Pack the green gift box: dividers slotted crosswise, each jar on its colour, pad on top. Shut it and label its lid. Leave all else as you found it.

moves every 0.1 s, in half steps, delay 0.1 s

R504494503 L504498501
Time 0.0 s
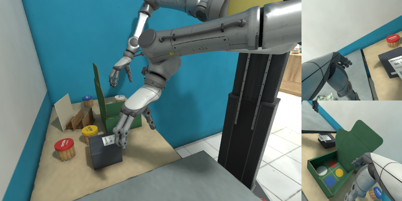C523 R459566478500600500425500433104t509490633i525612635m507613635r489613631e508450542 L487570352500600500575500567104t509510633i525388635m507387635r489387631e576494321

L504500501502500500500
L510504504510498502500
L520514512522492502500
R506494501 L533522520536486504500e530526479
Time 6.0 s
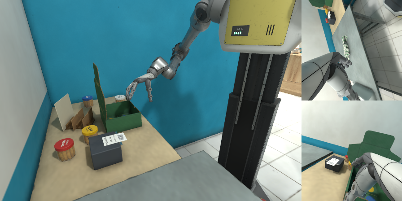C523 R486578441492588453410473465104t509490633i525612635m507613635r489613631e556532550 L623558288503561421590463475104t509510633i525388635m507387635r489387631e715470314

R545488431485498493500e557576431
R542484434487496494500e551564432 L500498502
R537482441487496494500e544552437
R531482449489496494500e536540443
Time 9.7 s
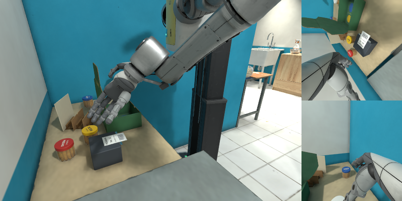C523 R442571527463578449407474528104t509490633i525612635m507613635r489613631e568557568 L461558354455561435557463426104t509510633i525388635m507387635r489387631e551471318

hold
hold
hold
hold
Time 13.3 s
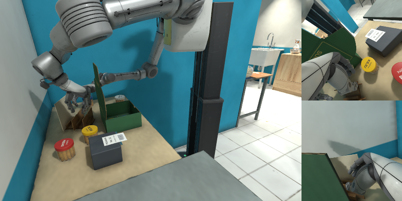C523 R396591464498557418401489494025t515530634i525571636m506571635r489572631e499563551 L413581421480597514406485470026t515471634i525429636m506428635r489428631e460493360

L488508559498532486500e451520595
L491516553499532484500e458524600
L493528541500530486500
L497542530500524490500
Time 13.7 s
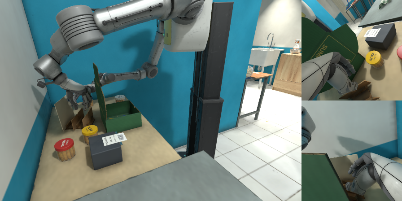C523 R396591464498557418401489494025t515530634i525571636m506571635r489572631e499563551 L411584433496598517400497496026t515470634i525429636m506428635r489428631e450497380

L502546514499514496500
L504540503498506500500
L502522498
hold
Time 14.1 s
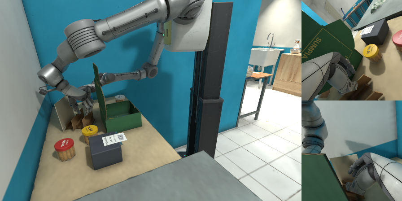C523 R396591464498557418401489494025t515530634i525571636m506571635r489572631e499563551 L411593437504598517400503508026t515470634i525429636m506428635r489428631e448505392

hold
L504498501
hold
hold
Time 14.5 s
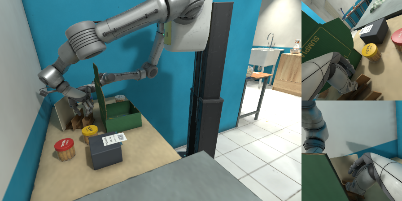C523 R396591464498557418401489494025t515530634i525571636m506571635r489572631e499563551 L410594437504599517400502508026t515470634i525429636m506428635r489428631e448505393

hold
hold
R502496498
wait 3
R498508500 L500508498
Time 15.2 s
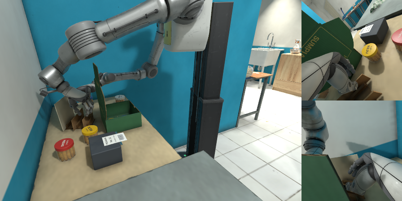C523 R396590464498557418401489494025t515530634i525571636m506571635r489572631e499563551 L411594437503599517400502508026t515470634i525429636m506428635r489428631e448505392

R498518500 L498518498
R500526500 L500524498
R500530500 L502526500
R502530500 L504526501
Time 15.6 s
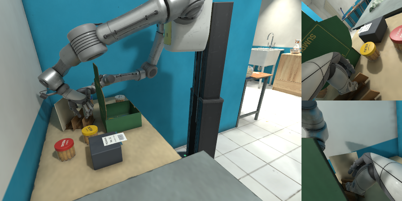C523 R396594464498557418401489494025t515530634i525571636m506571635r489572631e498563550 L410598437504599517400502508026t515470634i525429636m506428635r489428631e448507395

R502530500 L504522501
R502528500 L502512498
R502524500
R502514500 L504498501
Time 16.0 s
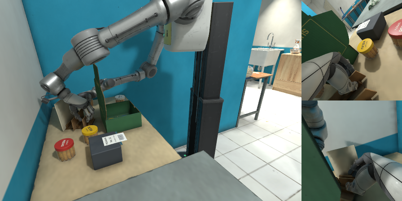C523 R395600464498557418401489494025t515530634i525571636m506571635r489572631e497563550 L410603437504599517400502508026t515470634i525429636m506428635r489428631e449511398

hold
hold
hold
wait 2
L502496500
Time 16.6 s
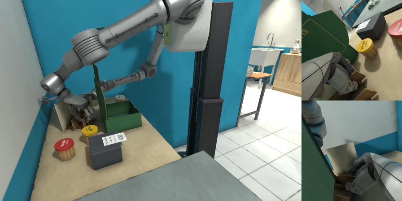C523 R395603464498557418401489494025t515530634i525571636m506571635r489572631e497563550 L410603437503599517400502508026t515470634i525429636m506428635r489428631e449511398

hold
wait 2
Rt500503500i500496500m500496500r500496500 Lt500497500i500504500m500504500r500504500
Rt501505500i500494500m500495500r500495500 Lt501496500i500506500m500505500r500505500
Ri500494500m500495500r500495500 Lt501496500i500506500m500505500r500505500
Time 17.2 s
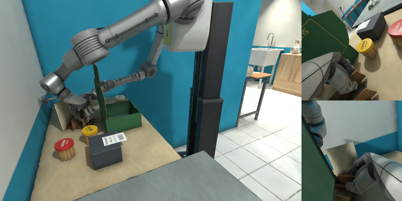C523 R395603464498557418401489494022t515531634i525569636m506569635r489570631e497563550 L410603437503599517400502508022t515469634i525431636m506430635r489430631e449511398

Rt501504500i500494500m500495500r500495500 Lt501496500i500506500m500505500r500505500
Rt501504500i500494500m500495500r500495500 Li500506500m500505500r500505500
Ri500494500m500495500r500495500 Lt501497501i500506500m500505500r500505500
Rt501504501i500493500m500495500r500495500 Lt501497501i500507500m500505500r500505500
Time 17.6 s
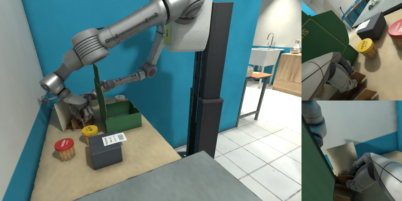C523 R395603464498557418401489494009t516537634i525561636m506563636r489564631e497563550 L410603437503599517400502508010t516464634i525439636m506437636r489436631e449511398

Rm500495500r500495500 Lt501495500i500506500m500505500r500505500
Rt501505500i500496499m500494500r500495500 Lt501494500i500504499m500506500r500505500
Rt500503499i500497499m500499500r500495500 Lt500497500m500502500r500505500
Rt501508497i499494498m500500499r500493500 Lt501493498i499506498m500500499r500507500
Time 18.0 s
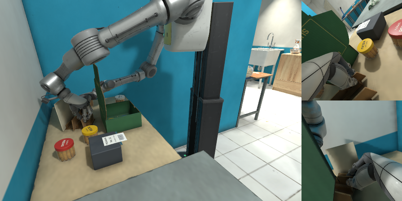C523 R395603464498557418401489494001t517539635i525557636m506556636r489557632e497563550 L410603437504599517400502508001t517461635i525444636m506443636r489443632e449511398

R502498500t501513495i498491497m500499498 Lt501487495i498507497m500501498
Rt501515495i497490496m500497498r500497499 Lt502483493i498508497m500502498
Rt501515495r500496498 Lt502483494r500503499
Rt501515495i498490496 L504486501t502484494
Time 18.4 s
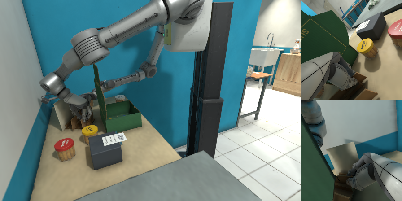C523 R395603464498557418401489494000t517541634i525556636m506556634r489553632e497563550 L410603437503599517400502508000t517460635i525446636m506445634r489447632e449511398

Rt501515495r500497499 L504466501t501484495r500503498e492478490
Rt501515495r500498499 L502440498502500500500t501484495e490462474
Rt501515495 L503418494504498503500t501484495e494450454
Rt501515495r500497499 L504404489503498505500t501484495
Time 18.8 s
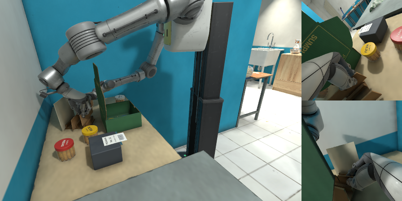C523 R395603464498557418401489494000t517541634i526555636m506555634r489553632e497563550 L410594437503598517400501508000t517461635i525446635m506445634r489447632e448506393

Rt501515495 L504396487503498507500t501484495r500502499
Rt501515495 L507394485503498507500t501484495i499506498
Rt501515495r500496498 L507394485503496505500t501484494e507436450
Rt501515495 L509394485505496505500t501484494e508438455
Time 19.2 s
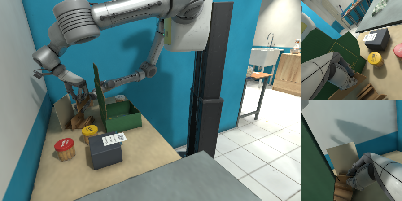C523 R395603464498557418401489494000t517541634i526555636m506555634r488553632e497562550 L411571434497598519400496506000t517460635i525446636m506445634r489447632e449492379

Rt501515495 L510394488503498505500t501484494i498507497e511438459
Rt501515495 L514394490502496502500t501485495e509442469
Rt501515495 L516392493500492500500t501485495e511444473
Rt501515495 L519394495496484497500t501485495e510442479
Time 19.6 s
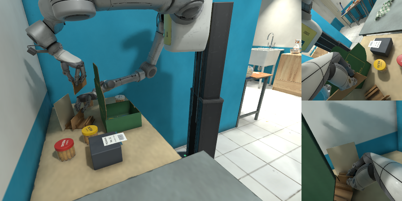C523 R395603464498557418401489494000t517540634i526555636m506555634r488553632e497563550 L412551431493598521400492503000t517460634i525446635m506445634r489447632e451478368

Rt501515495 L524396500491476492500t501484495i499505498r500503498e508442487
Rt501515495 L530396505488472488500t501484495e507440493
Rt501515495 L535398510488470488500t501484495e507444495
Rt501515495 L542402516488470488500t501484495r500502499e509446495
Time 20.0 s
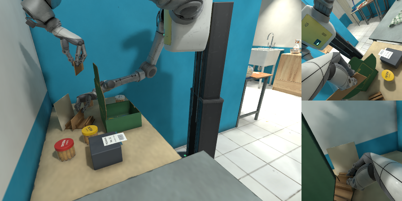C523 R395603464498557418401489494000t517540634i526555636m506555634r488553632e497563550 L418526431494599513401496485000t517461635i525447635m506445634r488447631e454464364

Rt501515495 L551408521486470485500t501484494e508448499
Rt501515495 L558416528487470483500t501484494e508450503
Rt501515495 L565424534487470483500t500484494e508456503
Rt501515495 L576438540487470483500t500484495e510458502
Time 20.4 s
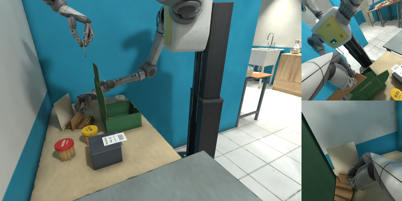C523 R395603464498557418401489494000t517540634i526555636m506555634r488553632e497563550 L430507435502600502407503463000t517461634i525447635m506445634r488446631e457452362

Rt501515495 L584454541485470481500t500484495e510464500
Rt501515495 L590478540485472481500t500484495e506476503
Rt501515495 L593504539485472481500t500484494e504488501
Rt500515495i497490496 L586530531485472481500t500484494e500504498
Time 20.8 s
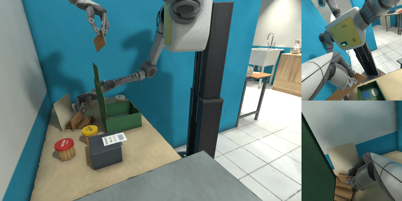C523 R396603464498557418401489494000t517540634i526555636m506555634r488553632e497562550 L449499443515599492418508443000t517461635i525447635m506445634r488446631e460443362

Rt500515495 L578554520483472479500t500484494e497518495
Rt500515495 L569572512483472479500t500484495e492528499
Rt500515495 L560582506483474481500t500484495e490534498
Rt500515495 L550584503485476483500t500484495m500501500e490540498
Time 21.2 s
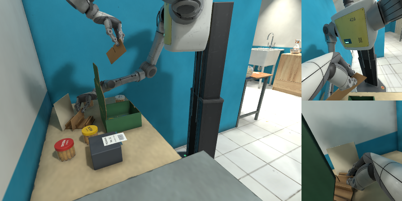C523 R395603464498557418401489494000t517541634i525556636m506555634r488552632e497562550 L466512447532593484433510427000t517461635i525447635m506445634r488446631e460445361

Rt500515495 L541576499484478485500t500484494e490542500
Rt500515495 L531564497488482488500t500484494i499504498e492534501
Rt500515495 L523548498491486492500t500484494
Rt500515495 L514530498495492495500t500484494m500501499
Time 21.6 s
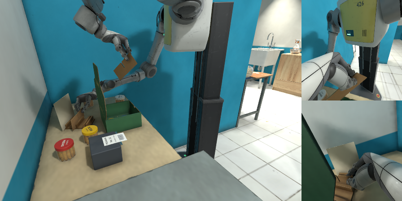C523 R395603464498557418401489494000t517541634i525556636m506555634r488552632e497563550 L474528446545587479446508416000t517461634i525447635m506445634r488446631e458453361

Rt500515495 L506512499t500484495
R502486500t500515495 L504502501t500484495
R502464500t500515495r501496498 L504498503500500502500t500484495
R503444507501500506500t500515495 Lt500484494
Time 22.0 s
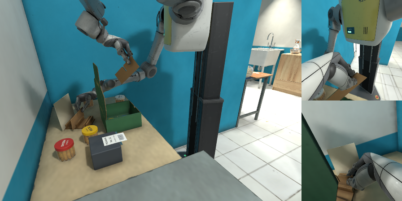C523 R395601464498557418401489494000t517541634i525556636m506555634r488552632e497563550 L475530446546586479448508415000t517461635i525447635m507445633r488446631e458455361

R505432515503502519500t500515495 L502498500t500484494
R508430526505504527500t500514495r500497499 Lt500484495
R508434534506504534500t500514495 Lt500484495
R507438542508502536500t500515495 Lt500484495
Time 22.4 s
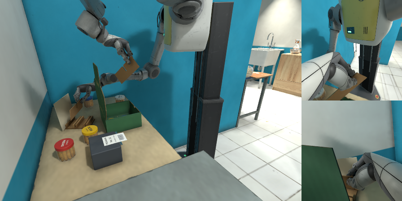C523 R396589467490559420403477495000t517540634i525556636m506555634r489552632e503564551 L475530446546586479448507415000t517461634i525447635m507445633r488446631e458455361

R508440546508502538500t500515495r500496498 Lt500484494
R510442546508504538500t500515495 Lt499484494r501503499
R510442544508504536500t500514495 Lt499484494
R513440541506504536500t500514495 Lt499484495
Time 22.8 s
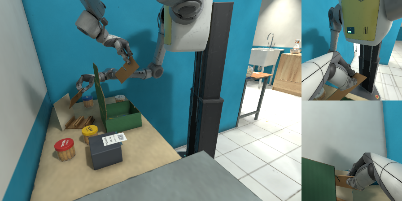C523 R396574478469558425414449495000t517540634i525556636m506555634r489552632e510565557 L475530446546586479448507415000t517461634i525447635m507445633r489446631e458455361

R513438539506502538500t500514495 Lt499484495
R514438537508502538500t500515495 Lt499484495
R514436533508504536500t499515495 Lt499484494
R518434525506504536500t499515495 Lt499484494
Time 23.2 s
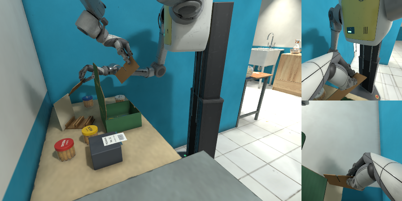C523 R398562486454553428429430493000t517540634i525556636m506555634r489552631e515565563 L475530446546586479448507415000t517461635i525447635m507445633r489447632e458455361

R519432520506504538500t499514495 Lt499484494
R522434516508504538500t499514495 Lt499484495i499503499
R524432512508504538500t499515495 Lt499484495
R527432507508502538500t499515495 Lt499484494m500502499
